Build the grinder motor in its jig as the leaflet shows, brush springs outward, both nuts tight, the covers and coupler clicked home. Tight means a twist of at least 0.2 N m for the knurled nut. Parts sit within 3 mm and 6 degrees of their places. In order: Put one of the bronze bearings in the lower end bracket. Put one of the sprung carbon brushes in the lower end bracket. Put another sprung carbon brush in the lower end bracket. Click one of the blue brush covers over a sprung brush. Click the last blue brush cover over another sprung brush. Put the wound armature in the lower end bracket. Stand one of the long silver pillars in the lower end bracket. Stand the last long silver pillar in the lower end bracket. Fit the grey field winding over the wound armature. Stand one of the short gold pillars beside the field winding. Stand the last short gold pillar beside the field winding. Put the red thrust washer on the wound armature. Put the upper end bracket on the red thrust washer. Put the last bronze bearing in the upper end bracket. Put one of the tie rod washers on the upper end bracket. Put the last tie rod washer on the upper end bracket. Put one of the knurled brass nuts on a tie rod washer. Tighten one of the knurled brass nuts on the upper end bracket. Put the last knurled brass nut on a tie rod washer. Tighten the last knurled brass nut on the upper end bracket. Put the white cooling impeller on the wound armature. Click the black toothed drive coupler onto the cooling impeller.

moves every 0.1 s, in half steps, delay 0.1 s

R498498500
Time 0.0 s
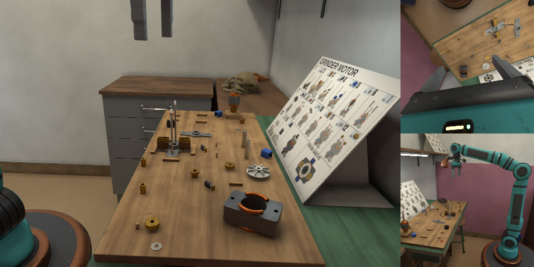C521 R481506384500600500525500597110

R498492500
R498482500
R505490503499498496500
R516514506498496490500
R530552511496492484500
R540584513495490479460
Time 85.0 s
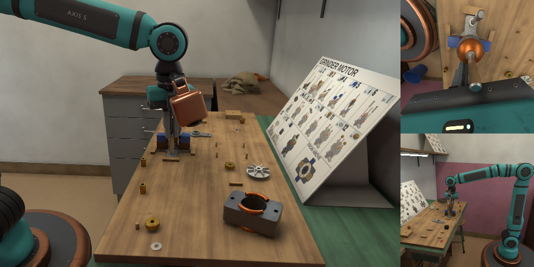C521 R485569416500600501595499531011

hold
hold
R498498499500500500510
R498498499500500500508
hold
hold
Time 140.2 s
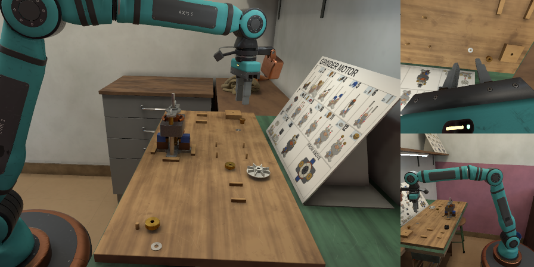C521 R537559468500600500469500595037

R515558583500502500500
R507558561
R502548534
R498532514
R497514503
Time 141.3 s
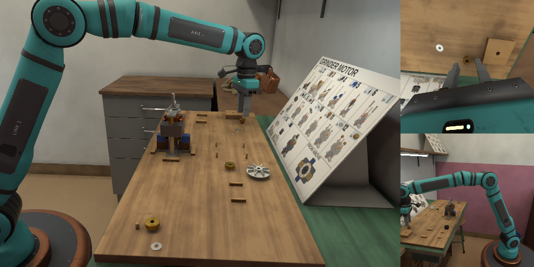C521 R541575486500600500470500595037

R498520499
R498516499
R498510499
hold
R498500499
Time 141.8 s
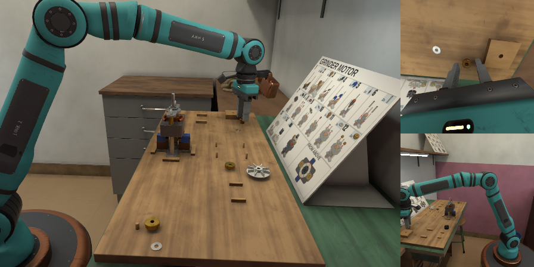C521 R541579486500600500470500595037

hold
R498498499501500498472
hold
hold
hold
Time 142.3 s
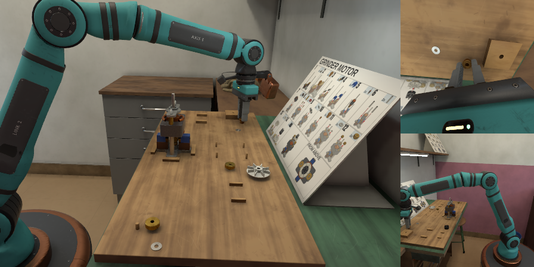C521 R541580486501600500470500595021

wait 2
R495484496
R490468491500502500500
R473444472500506500500
R456428454500508500500
R438420435500510500500
R431422428500512500500
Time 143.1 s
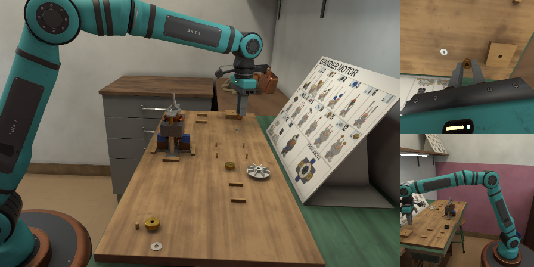C521 R538572482501600500472500596021

R428428424500514500500
R427430424500514500500
R424432419500512500500
R423434419500512502500
R424436418500512500500
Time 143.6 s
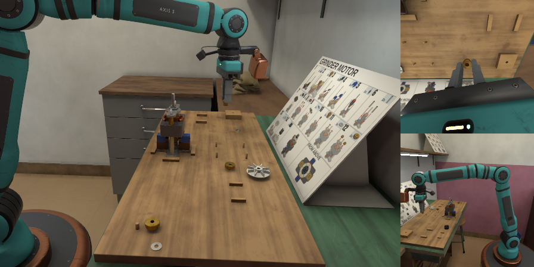C521 R522557466501600500482500598021

R422438420500514500500
R421440418498514500500
R422440417498514500500
R420444415498512502500
R421446415500512500500
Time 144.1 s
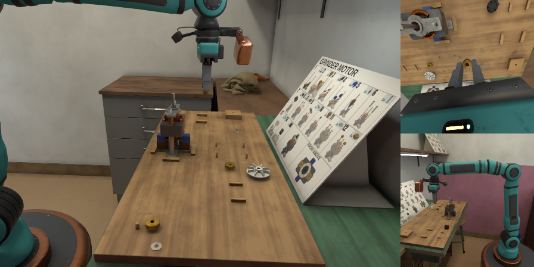C521 R505543448501600500492500600021

R421454417500512500500
R425460421500512500500
R436478432498512500500
R450494446
R470510468498506500500
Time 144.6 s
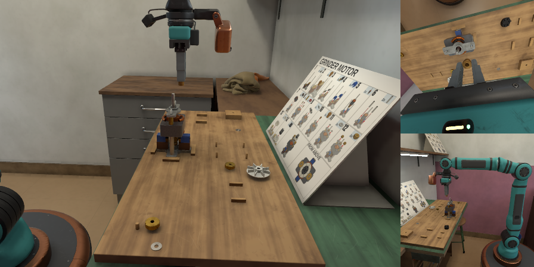C521 R489534430501600500502500600021

R486516484
R494512496
hold
hold
R498498500
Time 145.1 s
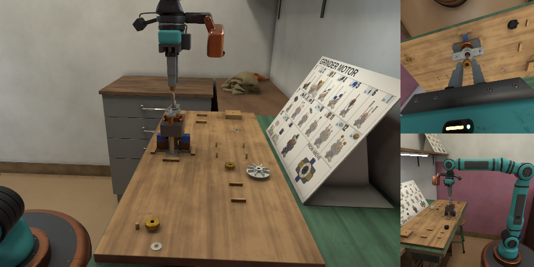C521 R485537426501600499504501600021

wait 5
R498504500
R498512500500498502500
R498514500
R498510500
R498504498
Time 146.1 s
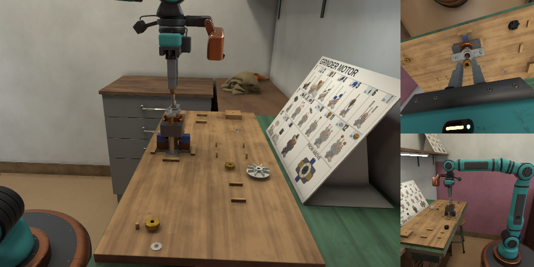C521 R485539426500600499504501600021

hold
hold
hold
R498508500
R498520500
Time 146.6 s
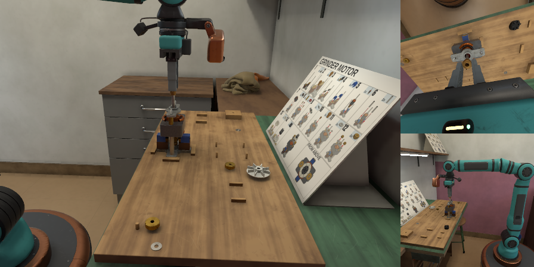C521 R485540426500600499503501600021

R498530500
R498532500
R498530500
R498524500
R498516500
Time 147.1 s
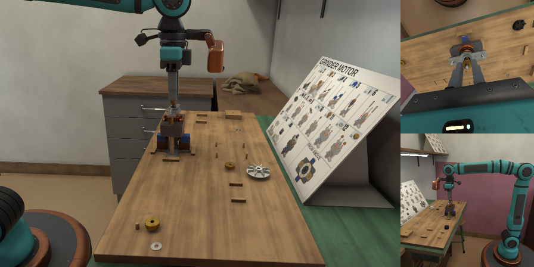C521 R485547426500600499503501600021

R498508500
R498504500
hold
hold
hold
R498500500502484500500
